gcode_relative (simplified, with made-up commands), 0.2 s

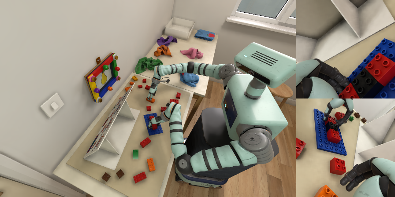R 555 -181 59, 0 0 -100, 40 92 0, 41, tips 13 12 105, 18 66 105, 3 66 106. L 512 45 32, 0 0 -100, -93 -37 0, 26, tips 13 -20 104, 17 -58 105, 3 -59 105. Base. Camera 539 528 868, 4 -65 -76, -99 -14 6

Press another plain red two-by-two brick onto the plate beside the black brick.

T1 G91 G1 X0.0 Y0.0 Z0.0 A0.0 B0.0 C0.0 S41.6
T2 G91 G1 X-0.1 Y0.1 Z-0.5 A0.0 B0.0 C0.0 S11.3
